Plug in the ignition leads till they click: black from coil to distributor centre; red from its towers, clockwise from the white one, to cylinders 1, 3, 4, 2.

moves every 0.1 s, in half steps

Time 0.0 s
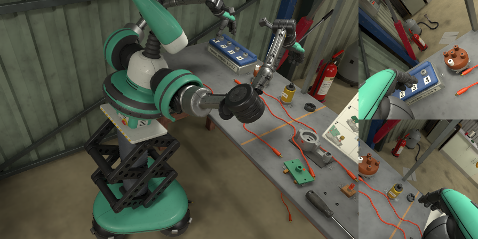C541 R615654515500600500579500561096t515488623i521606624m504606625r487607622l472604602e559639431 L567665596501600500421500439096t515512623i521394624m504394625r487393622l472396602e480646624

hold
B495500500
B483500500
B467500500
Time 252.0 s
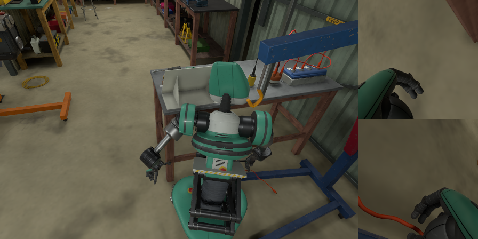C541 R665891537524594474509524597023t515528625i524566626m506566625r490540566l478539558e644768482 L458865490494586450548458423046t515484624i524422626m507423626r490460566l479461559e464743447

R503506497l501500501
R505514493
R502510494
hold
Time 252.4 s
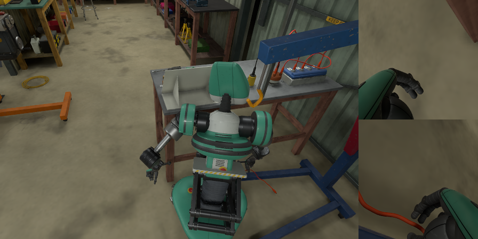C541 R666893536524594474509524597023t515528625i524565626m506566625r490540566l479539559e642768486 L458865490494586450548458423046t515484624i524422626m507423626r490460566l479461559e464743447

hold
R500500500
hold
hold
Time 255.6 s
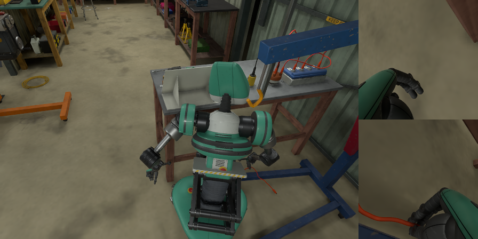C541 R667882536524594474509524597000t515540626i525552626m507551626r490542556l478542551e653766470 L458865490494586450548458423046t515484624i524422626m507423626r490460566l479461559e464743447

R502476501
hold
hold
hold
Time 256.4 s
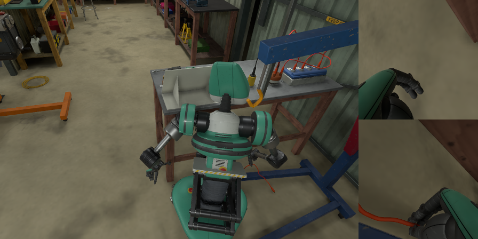C541 R668870536524594475510523597000t515540626i525552626m507551626r490543556l478542551e662761462 L458865490494586450548458423046t515484624i524422626m507423626r490460566l479461559e464743447

R526412498510512501500e548458453
R532406500512514502500
R536404500512514502500
R538404501511514504500
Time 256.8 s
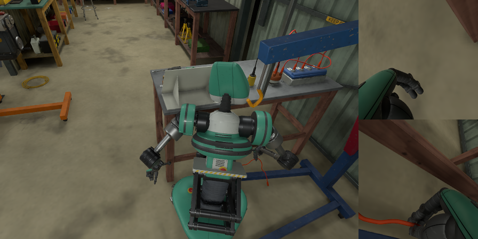C541 R674851536520596481519515597000t516540626i525552626m507551626r490543556l478542551e672751452 L458865490494586450548458423046t515484624i524422626m507423626r490460566l479461559e464743447

R539406499511514504500
R540406499510514501500
R540406499510512501500
R540406499512512502500e542424483
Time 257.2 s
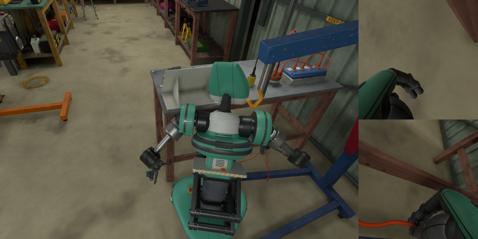C541 R683831536517598488529507596000t516540626i525552626m507551626r490543556l478542551e681738446 L458865490494586450548458423046t515484624i524422626m507423626r490460566l479461559e464743447

R540408499512514502500
R540408501509514503500
R540406501509512503500
R540406501512512502500
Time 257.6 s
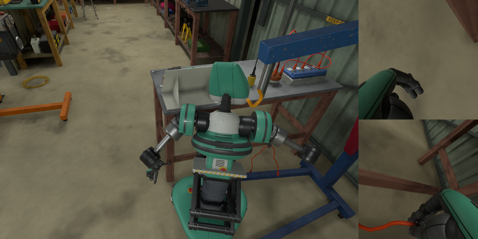C541 R691811536514599495537499593000t516540625i525552626m507551626r490543556l478542551e687723441 L458865490494586450548458423046t515484624i524422626m507423626r490460566l479461559e464743447

R542408500513514500500
R544406501511514500500
R544406501510514501500
R544406501512514502500
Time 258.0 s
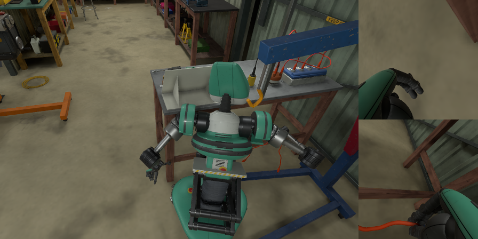C541 R700791537513599502547492588000t516540625i525552626m507551626r490543556l478542551e683720432 L458865490494586450548458423046t515484624i524422626m507423626r490460566l479461559e464743447

R542406500512514502500e486494474
R540408499512514502500e489492477
R540410499510512501500
R536416500510512501500
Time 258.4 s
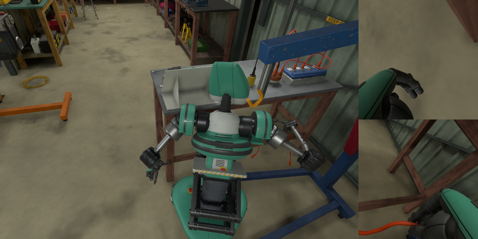C541 R708772537512599510555485582000t516540625i525552626m507551626r490543556l478542551e680720427 L458865490494586450548458423046t515484624i524422626m507423626r490460566l479461559e464743447

R532424500510512501500
R525434500508510501500
R519446500
R513456500
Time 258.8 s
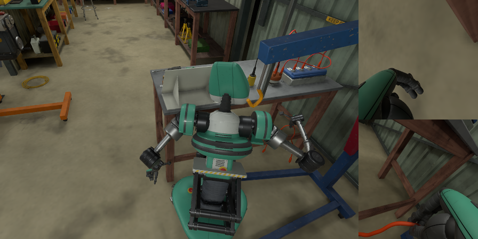C541 R714758537512598515561481577000t516540625i525552626m507551626r490543556l478542551e679721426 L458865490494586450548458423046t515484624i524422626m507423626r490460566l479461559e464743447

R506474500
hold
hold
hold
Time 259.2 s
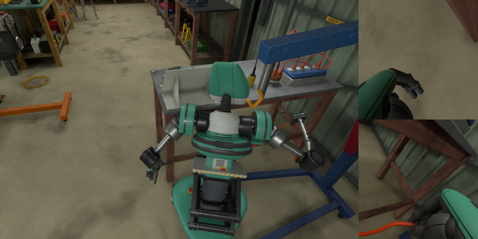C541 R715754537512598515561481577000t516540625i525552626m507551626r490543556l478542551e680720427 L458865490494586450548458423046t515484624i524422626m507423626r490460566l479461559e464743447

hold
hold
hold
hold
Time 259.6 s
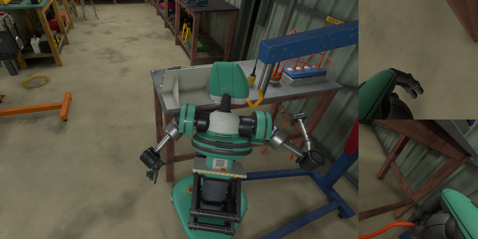C541 R715754537512598515561481577000t516540625i525552626m507551626r490543556l478542551e680720427 L458865490494586450548458423046t515484624i524422626m507423626r490460566l479461559e464743447

hold
hold
hold
hold
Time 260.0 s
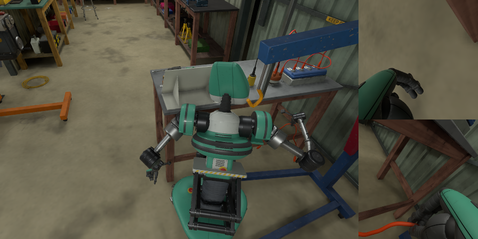C541 R715754537512598515561481577000t516540625i525552626m507551626r490543556l478542551e680720427 L458865490494586450548458423046t515484624i524422626m507423626r490460566l479461559e464743447

hold
hold
hold
hold
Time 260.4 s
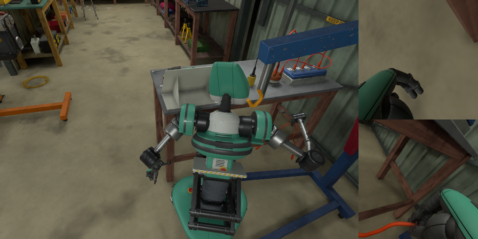C541 R714754537512598515561481577000t516540625i525552626m507551626r490543556l478542551e680720427 L458865490494586450548458423046t515484624i524422626m507423626r490460566l479461559e464743447

hold
hold
hold
hold
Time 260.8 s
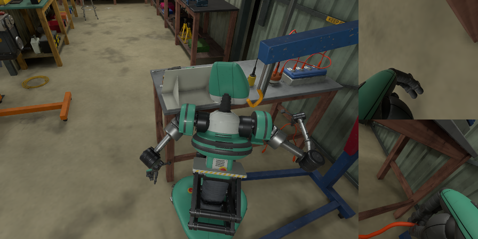C541 R715754537512598515561481577000t516540625i525552626m507551626r490543556l478542551e680720427 L458865490494586450548458423046t515484624i524422626m507423626r490460566l479461559e464743447

B498503499
B494510498
B489519497
B484528496
